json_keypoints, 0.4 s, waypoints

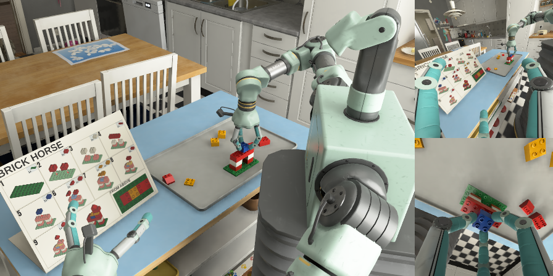R 285 -426 918, 0 0 -100, -57 -82 0, 32, tips 0 -22 145, 21 13 146, -21 12 146. L 486 232 1116, 11 -98 -14, -91 -16 38, 142, tips 0 82 147, 71 -41 147, -71 -41 147. Base. Camera 203 729 1676, 15 -83 -54, -98 -19 1
{"right": {"points": [284.4, -425.8, 1038.2, 299.4, -405.0, 918.2, 270.1, -447.4, 918.2], "thumb": [0.0, -22.4, 145.5], "index": [21.1, 12.6, 146.0], "middle": [-21.4, 11.7, 145.9]}, "left": {"points": [472.8, 350.1, 1132.7, 412.8, 219.1, 1147.2, 560.2, 244.9, 1084.9], "thumb": [0.0, 82.0, 146.6], "index": [71.1, -41.0, 146.5], "middle": [-71.1, -41.0, 146.5]}, "base": [0.0, 0.0, 0.000]}

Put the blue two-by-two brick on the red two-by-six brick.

{"right": {"points": [286.6, -427.7, 1034.2, 297.2, -412.6, 914.2, 276.9, -442.9, 914.2], "thumb": [0.0, -15.2, 142.7], "index": [7.5, 7.7, 140.9], "middle": [-8.2, 6.3, 140.1]}, "left": {"points": [472.4, 350.1, 1132.9, 412.4, 219.1, 1147.5, 559.8, 244.9, 1085.3]}, "base": [-0.1, -0.1, 0.000]}
